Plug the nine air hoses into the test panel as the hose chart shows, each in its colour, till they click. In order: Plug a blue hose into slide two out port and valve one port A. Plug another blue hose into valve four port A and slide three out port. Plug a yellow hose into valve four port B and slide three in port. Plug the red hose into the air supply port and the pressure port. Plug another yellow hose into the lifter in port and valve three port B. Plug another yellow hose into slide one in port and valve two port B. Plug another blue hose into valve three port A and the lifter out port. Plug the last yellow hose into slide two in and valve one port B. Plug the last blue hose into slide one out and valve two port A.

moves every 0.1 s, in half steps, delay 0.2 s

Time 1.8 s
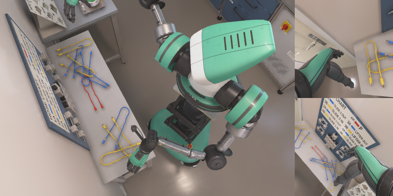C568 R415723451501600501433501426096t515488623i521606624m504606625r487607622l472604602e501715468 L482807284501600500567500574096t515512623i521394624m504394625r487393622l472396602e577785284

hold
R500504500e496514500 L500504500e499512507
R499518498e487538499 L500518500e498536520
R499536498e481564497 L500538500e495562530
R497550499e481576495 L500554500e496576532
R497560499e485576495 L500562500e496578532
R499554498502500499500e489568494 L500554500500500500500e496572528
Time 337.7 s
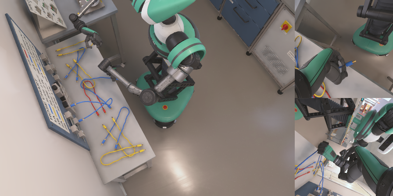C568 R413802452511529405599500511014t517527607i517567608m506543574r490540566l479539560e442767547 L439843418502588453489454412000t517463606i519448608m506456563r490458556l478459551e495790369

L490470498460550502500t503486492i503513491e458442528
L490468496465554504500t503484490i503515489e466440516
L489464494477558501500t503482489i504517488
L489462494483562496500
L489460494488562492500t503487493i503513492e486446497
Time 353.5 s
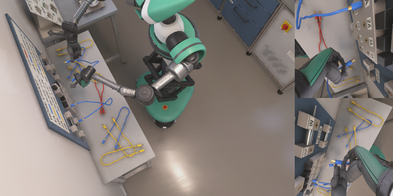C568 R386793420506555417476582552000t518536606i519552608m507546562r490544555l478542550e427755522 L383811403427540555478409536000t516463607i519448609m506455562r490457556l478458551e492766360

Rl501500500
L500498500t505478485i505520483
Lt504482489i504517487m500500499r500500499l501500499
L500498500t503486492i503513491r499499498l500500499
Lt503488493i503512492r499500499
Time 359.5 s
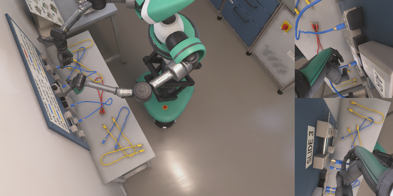C568 R373794411497559419489580559000t518536606i519552608m507546562r490543555l478542551e424754504 L383805391430542558475410535010t517471607i518435607m506456574r490460566l478461559e494763357

L599474531522490485500
L580490541533486476500
L556504546544482469500t500501500
L540512549548480465500
L538512549548480465500
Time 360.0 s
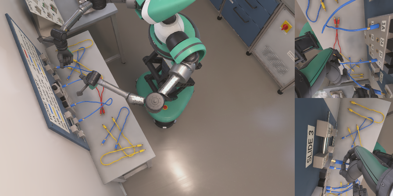C568 R373794411497559419489580559000t518536606i519552608m507546562r489544555l478542551e424754504 L405800400430540559456410508014t517473607i518433608m506456574r490460566l478461559e506764346

L538510549548480465500
L539508547546478466500
L539510547546478466500
L539508547547478468500
L537510548547480468500
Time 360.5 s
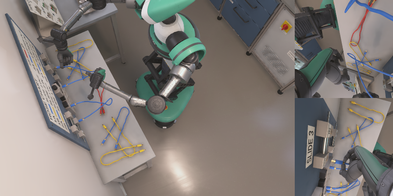C568 R373794411497559419489580559000t518536606i519552608m507546562r489544555l478542551e424754504 L413803410429536561437429469014t517474607i518433608m506456574r490460566l478461559e508772345

L536510546547480468500
L538510545547480468500
L538510545547478468500
L535510544545480468500
L534510540542482472500
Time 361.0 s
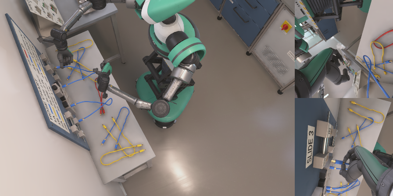C568 R373794411497559419489580559000t518536606i519552607m507546562r489544555l478542551e424754504 L424805423427532561432474432014t517474607i518433608m506456574r490460566l478461559e515782345

L527506534534484477500
L521504524524488484500
L510502513514494492500
hold
hold
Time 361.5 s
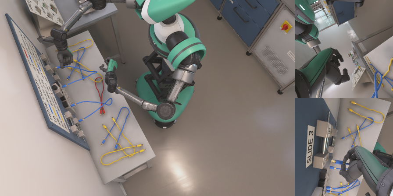C568 R373794411497559419489580559000t518536606i519552607m507546562r489544555l478542551e424754504 L429807429426530560437500422014t517474607i518433608m506456574r490460566l478461559e522790346

hold
R497500497500508496500
R492502492503514492500
R492502490505516491500
R492502492505512491500
R489502494
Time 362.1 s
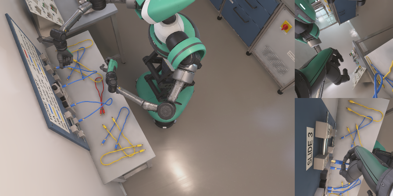C568 R372794410494560420495580560000t518536606i519552607m507546562r489544555l478542551e424753501 L429807429426529560437500422014t517474607i518433608m506456574r490460566l478461559e522790346

R486500493
R487498495500502500500
R491498495
R492494501
R492492506t501513493i502488492
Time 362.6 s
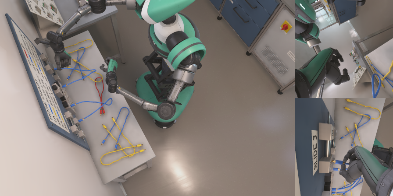C568 R369795408492562422501579562000t518536606i519552607m507546562r489544555l478542551e424753496 L428807429426529560437500422014t517474607i518433608m506456574r490460566l478461559e522790346

R489490509t502515492i503486491 L500500500
R487490510t502517490i503484489
R487488510t503519488i504482487
R486488508t503521487i505480486
Rt503522486i505480485
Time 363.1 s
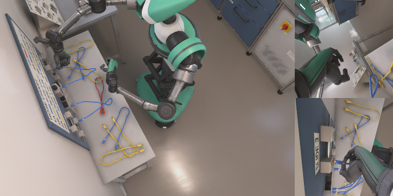C568 R368793410492562422501579562000t518537606i519552607m507546562r489544555l478542551e424752497 L429806429426529560437500422014t517474607i518433608m506456574r490460566l478461559e522790346

R489498500
R488500496
R482498492
R474498489
R469498489
